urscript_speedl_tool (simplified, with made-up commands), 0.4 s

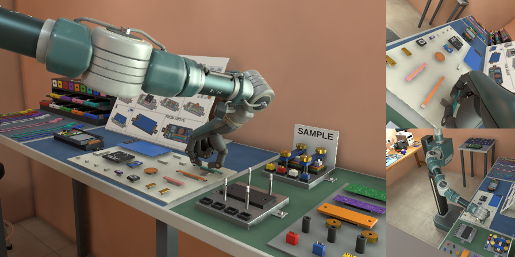R 34 311 838, 0 100 1, -82 -1 57, 7, tips 18 31 107, 18 63 108, 6 43 74, -10 40 66, -22 39 60. Base. Camera 332, 0 25 97, 100 -1 0

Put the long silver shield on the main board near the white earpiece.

speedl(in_tool([0.003, 0.000, 0.008, 0.01, 0.01, 0.00]), a=5)
rq_move(237)
set_thumb([0.000, 0.000, 0.000])
set_index([0.000, 0.000, 0.000])
set_middle([0.000, 0.000, 0.000])
set_ring([0.000, 0.000, 0.000])
set_little([0.000, 0.000, 0.000])
set_base([0.000, 0.000, 0.000])
